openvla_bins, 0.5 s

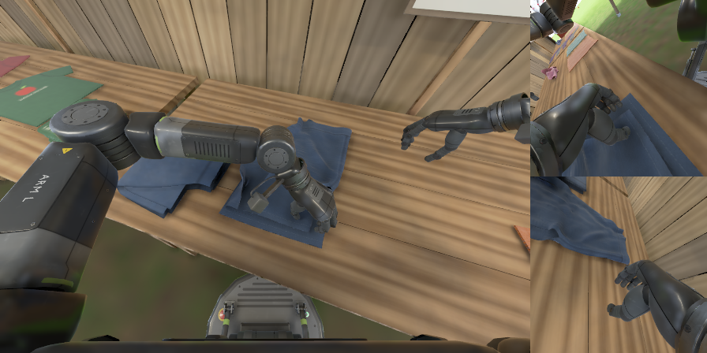R 405 -68 467, 1 56 83, -65 -62 43, 44, tips 14 18 125, 21 76 126, 4 77 125, -12 77 121, -27 78 109. L 108 113 446, 2 58 82, -87 -40 30, 42, tips 15 -18 124, 21 -75 125, 4 -75 125, -13 -76 122, -27 -77 110. Base. Head 0 47. Camera 1263, 0 -56 -83

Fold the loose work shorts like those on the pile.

128 128 128 128 128 128 115 128 128 128 128 128 128 128 128 128 128 128 128 128 128 128 129 133 135 128 128 128 111 128 128 128 128 128 128 128 128 128 128 128 128 128 128 128 128 128 128 128 128
